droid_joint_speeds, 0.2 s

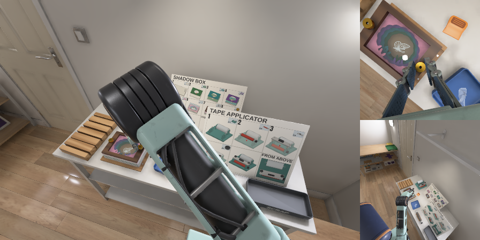R joints -66 50 -18 93 30 25 156, 398 492 94, 17 22 -96, 81 -59 1, 24. Torso joints 429. Base. Head 17 46. Camera -3 159 766, 67 21 -72, 30 -96 0

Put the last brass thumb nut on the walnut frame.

[0.01, 0.04, 0.02, 0.00, 0.01, -0.04, -0.02, 0.91, 0.000, 0.000, 0.000, 0.00, 0.00, 0.00]
